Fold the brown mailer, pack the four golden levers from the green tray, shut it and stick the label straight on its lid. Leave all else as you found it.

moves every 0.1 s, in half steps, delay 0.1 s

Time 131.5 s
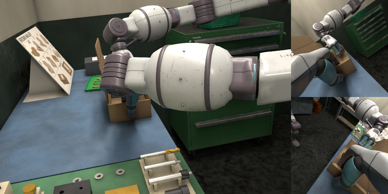C522 R479593490497600508532508406037t522522654i530577652m506583653e563531566 L479591443496595530511530405015t522453652i530417653m506416654e584542365

L496502511469500496500
L496506509467500495500
L497510507467500495500e474454522
L496512505469500496500
L497512503477500497500t503478492i500509498m500503500
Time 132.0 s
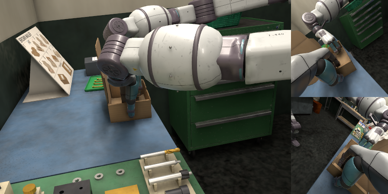C522 R479593490497600508532508406037t522523654i530577652m506583653e563531566 L479591444499600506511506401015t522455652i530419653m506418652e579533368

hold
hold
L498512495511500500500
L498510495525500502500
L499506493532500502500
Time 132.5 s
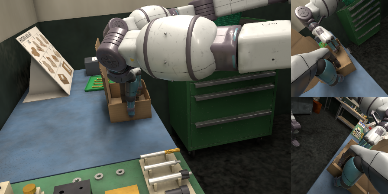C522 R479593490497600507532508406037t522523654i530577652m506583653e563531566 L479591444499600501511501401016t522456653i530420653m506419652e578531369

L498504495533500505500
L497502497533500505500t503476491i500512497m500506499
L498500499533500505500
L497500503523500503500
hold
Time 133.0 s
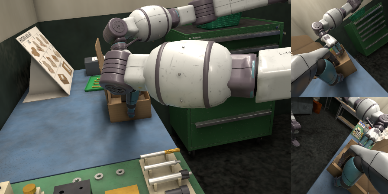C522 R479593490497600507532508406037t522522654i530577652m506583653e563531566 L479590443496595530511530405015t522453652i530418654m506417654e584543365

hold
hold
hold
L499498504
L497496501e496492499
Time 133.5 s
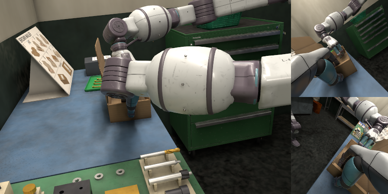C522 R479593490497600508532508406037t522522654i530577652m506583653e563531566 L478591443496594533511534406015t522453652i530419654m506418654e584544365

L498496499
L499496497
L500498496t502479492i499513496m500507497
L498498495
L496498494
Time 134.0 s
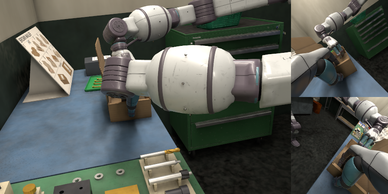C522 R479593490497600507532508406037t522522654i530577652m506583653e563531566 L479590442496594534511534406013t522452652i530418654m506417654e584543364

hold
hold
hold
L497500503488500497500t502488496i500508498m500505498
L496500509475500497500t500498500i500501500m500501500
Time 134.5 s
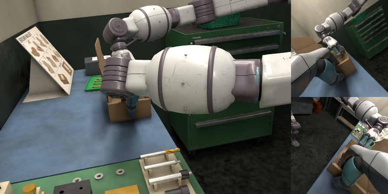C522 R479593490497600507532508406038t522523654i530578652m506583653e563531566 L479590442496594534511534407013t522452652i530418654m506417654e584543364

L496500516471500497500t500501500i500499500m500499500
L496504516471500497500
L496508516471500497500t500499499i500498500m500498500
L497512514470500494500t500498499i500498500m500498500e477460525
L497514512470500494500t500499499i500497500m500496500e475460529
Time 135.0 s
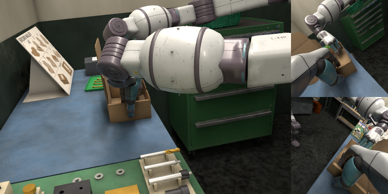C522 R479593490497600507532508406037t522523654i530578652m506583653e563531565 L478590444498599510511510401020t522457653i530417654m505416654e580535368

L496516511471500497500t500498498i500497500
L496514509481500499500i500497500m500497500
Lt501495498
Lt500493498
Lt500499500m500501500
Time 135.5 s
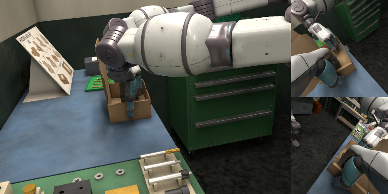C522 R479593490497600507532508406037t522523654i530578652m506583653e563531565 L478592445500600491512491401028t522461653i530412654m505412654e575528373

Lt500495499i500504499m500503499
Lt501487496i500509498m501506498
Lt502477493i500514497m501508498
Lt503476492i500513497
Lm500504499
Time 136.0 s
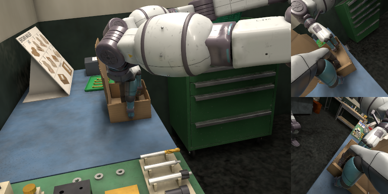C522 R479593490497600507532508406037t522523654i530578652m506583653e563531565 L478592445500600491512491401021t522459652i530418653m506416653e576528373

Lt502478492m500505499
Lm500504499
hold
hold
hold
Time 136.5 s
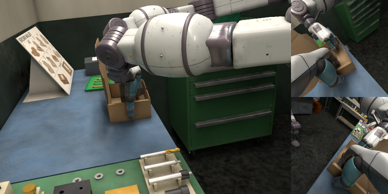C522 R479593490497600507532508406037t522523654i530577652m506583653e563531566 L478592444500600491512491401018t522457652i530419653m506418653e576528373

hold
L499504504511502500500
L499504502522502500500
L500504500525500502500
L500502500527500502500
